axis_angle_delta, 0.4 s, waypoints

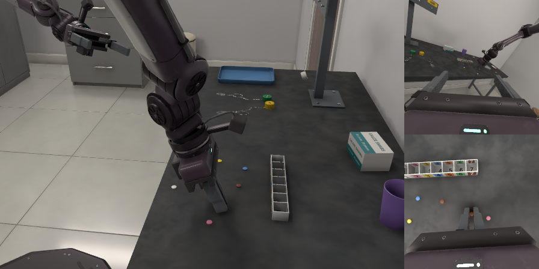R 313 -448 16, 27 -25 -93, -67 -74 0, 9. L 356 67 172, 14 -99 -7, -92 -16 37, 110. Camera -45 -871 464, 53 70 -49, 80 -60 -1

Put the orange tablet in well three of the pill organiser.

right position: 6.6 -0.2 3.0; rotation: -0.08 -0.16 0.98 5.6; gripper: 0.0
left position: 0.0 0.0 0.0; rotation: -0.30 -0.95 -0.06 0.1
